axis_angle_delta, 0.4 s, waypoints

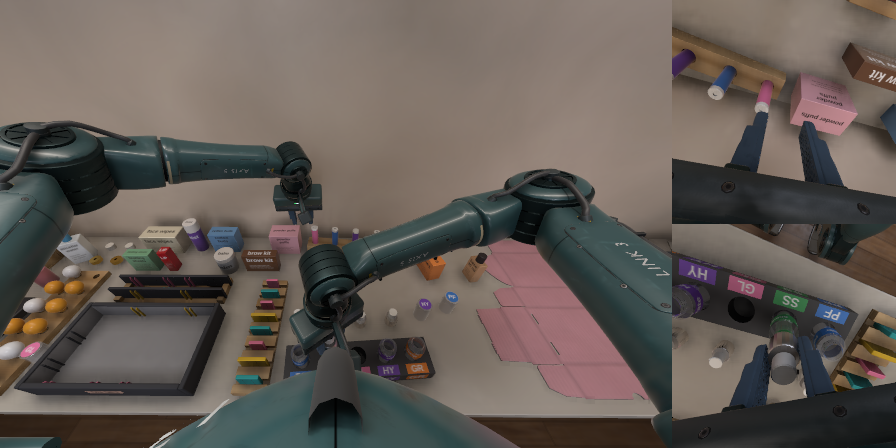R 284 13 961, 0 1 -100, -56 83 0, 28. L 586 91 1006, 30 3 -95, -6 100 1, 33. Base. Head 0 41. Camera 113 0 1405, 75 0 -66, 0 -100 0

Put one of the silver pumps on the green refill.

right position: 0.0 0.1 -1.4; gripper: 2.0
base: 0.0 0.0 0.0
